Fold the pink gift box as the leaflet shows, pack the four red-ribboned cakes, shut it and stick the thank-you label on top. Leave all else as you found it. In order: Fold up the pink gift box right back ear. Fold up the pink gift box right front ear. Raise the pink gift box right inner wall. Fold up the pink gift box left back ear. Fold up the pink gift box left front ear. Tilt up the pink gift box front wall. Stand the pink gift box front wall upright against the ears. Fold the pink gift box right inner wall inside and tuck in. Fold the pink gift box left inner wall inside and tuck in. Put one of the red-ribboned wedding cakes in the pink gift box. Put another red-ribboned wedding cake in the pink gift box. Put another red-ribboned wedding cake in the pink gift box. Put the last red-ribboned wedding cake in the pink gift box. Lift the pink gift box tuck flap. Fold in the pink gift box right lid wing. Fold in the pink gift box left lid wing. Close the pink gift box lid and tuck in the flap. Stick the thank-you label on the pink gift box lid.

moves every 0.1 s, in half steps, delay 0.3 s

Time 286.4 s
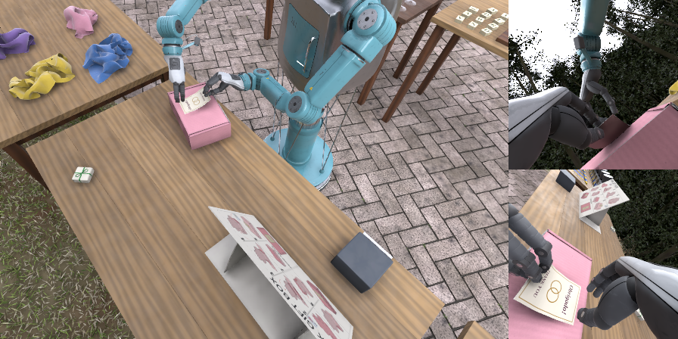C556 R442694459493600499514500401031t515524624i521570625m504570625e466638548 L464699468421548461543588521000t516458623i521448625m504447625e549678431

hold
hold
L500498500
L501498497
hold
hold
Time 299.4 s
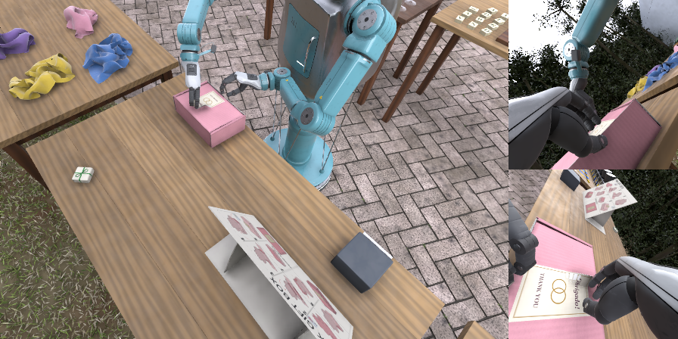C556 R453700462490599497511498401018t516541620i521581626m504566623e466642556 L482703477426566486565575512021t515471624i521435626m504435625e558678418

R512482487503466497500t500501500m500499500 L533480402501496502500e553456420
R510484488503470497500t500502499i500499500 L533480402e559450424
R506490493t500502499 L533478402e563444429
Ri500499500 L533478402500498500500e567438434
R500500500500500500500 L533478402500496500500e570436441
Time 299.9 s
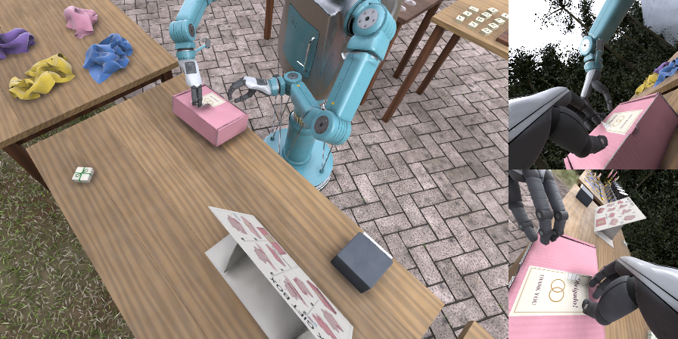C556 R455695458493600498531500405021t516539621i521583626m504566624e466640550 L491697459426566485564575513021t515471624i521435626m504435625e567670402

L533480402e573432450
Rt500499501 L533480402e577428460
L529482418500498500500e566438472
Ri500501500 L516490453
Rt499484504i500503500m500505502
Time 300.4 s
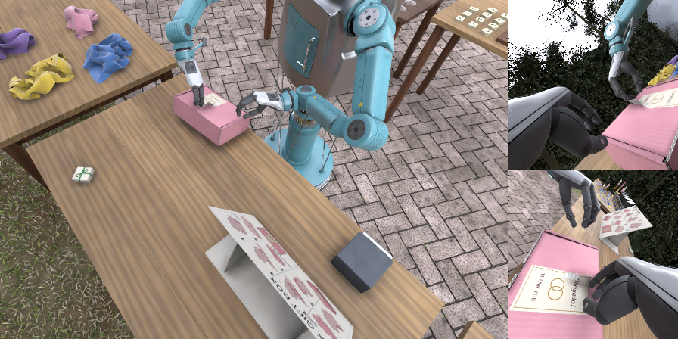C556 R456694457494600498538501408018t516541620i521582626m504565624e467639547 L499691434426566484564575515021t515471624i521435626m504435625e585654385

Ri500486498
Ri500483498
Ri500482497m500501500
Ri500495500
Ri500503501
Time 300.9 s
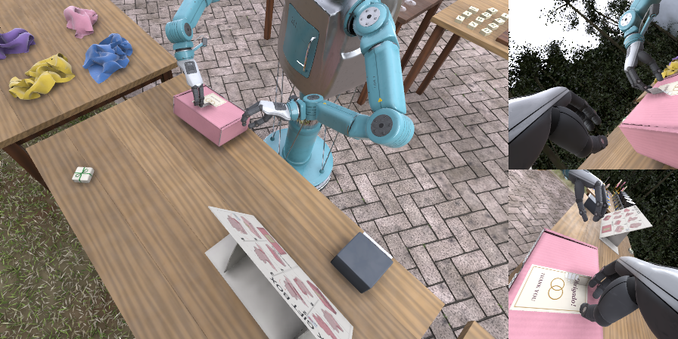C556 R456694457494600498538501408031t516529624i521580626m504569625e467639547 L503689423426566484564575515021t515471624i521435626m504435625e594645381

Ri500505501 L499502503
Ri500504500
L498500501
hold
hold
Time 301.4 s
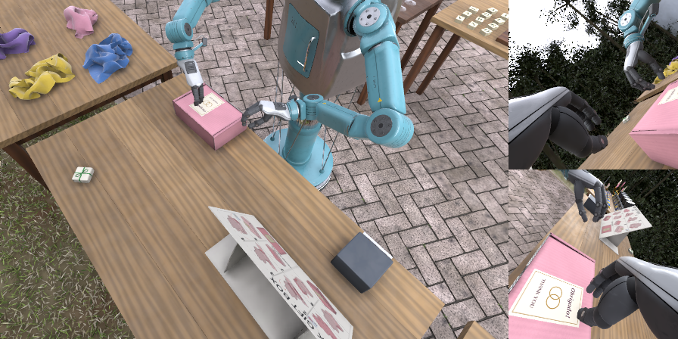C556 R456694457494600498538501408030t515524625i521568625m504570625e467639547 L503689423426566483564575515021t515471624i521435626m504435625e594646381

R506514500500496500500
R511528500500492500500
R515536501500488500500
R513536499500490500500
R507530502500494500500
R503520501
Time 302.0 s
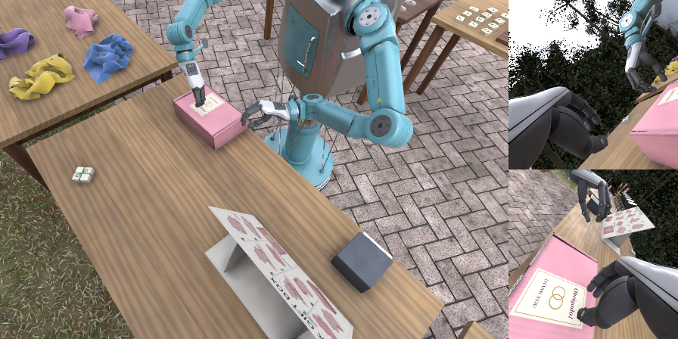C556 R457697457494600498541501409031t515524625i521570625m504570625e467641547 L503689423426566483564575515021t515471624i521435626m504435625e594646381

R500516500
R500514500
R500510500
R500508500
R500496500i500501501
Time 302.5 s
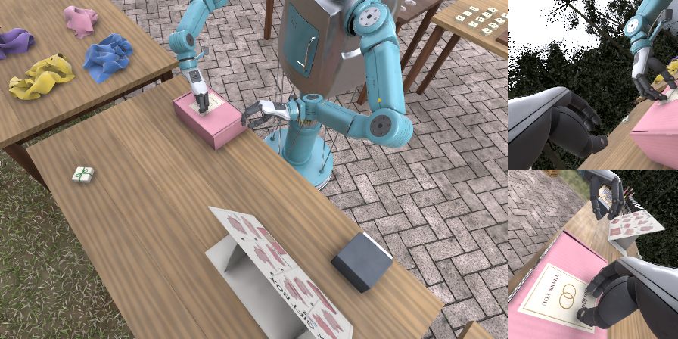C556 R458703457494600498545501411031t515524625i521570625m504570625e469645545 L503689423426566483564575515021t515471624i521435626m504435625e594646381

R501486504
R515484518e490486525
R531492531e490490540
R525504525
R511514511
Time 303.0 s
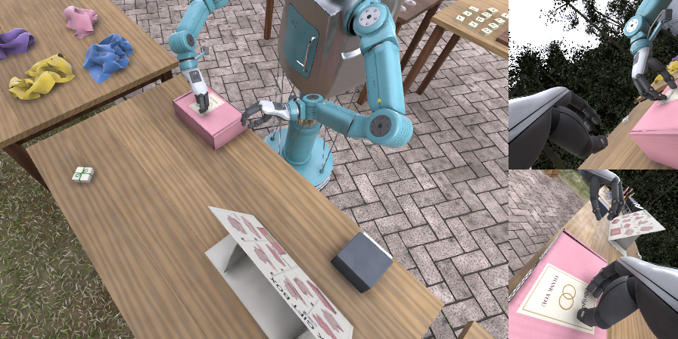C556 R459703457494600498545501411031t515524625i521570626m504570625e469644546 L503689423426566483564575515021t515471624i521435626m504435625e594646381

R503516501
R500516500
hold
hold
R498496501i500501500
